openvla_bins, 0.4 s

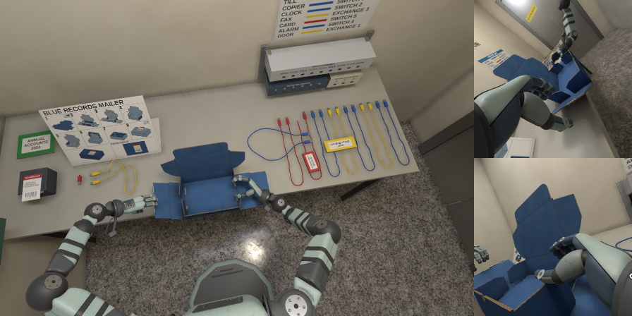R -8 131 1181, -99 15 5, -15 -99 1, 46, tips 16 12 105, 17 71 105, 4 71 105, -7 71 102. L -357 198 1105, 27 23 93, -88 46 14, 60, tips 12 -3 104, 18 -76 106, 3 -76 105, -10 -76 102. Base. Camera 2084, 0 -35 -94

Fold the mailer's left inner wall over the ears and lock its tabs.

127 128 128 128 128 128 156 128 128 128 128 128 128 128 128 128 128 128 128 92 141 168 140 160 130 189 128 128 128 128 128 128 128 128 128 128 128 128 128 128 128
